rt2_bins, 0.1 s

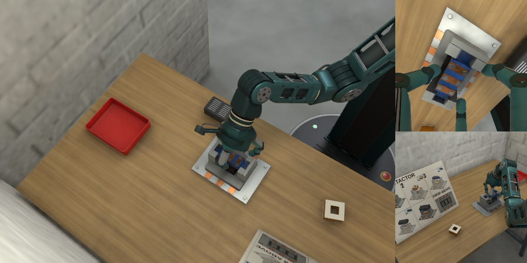R 539 -212 86, 0 0 -100, -99 -14 0, 75, tips 0 -46 152, 40 23 152, -40 23 152. Base. Camera 882 36 1047, -30 -34 -89, -68 73 -5

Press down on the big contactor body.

0 128 128 128 128 128 128 125 128 128 128 128 128 128 128 128 128 128 128 128
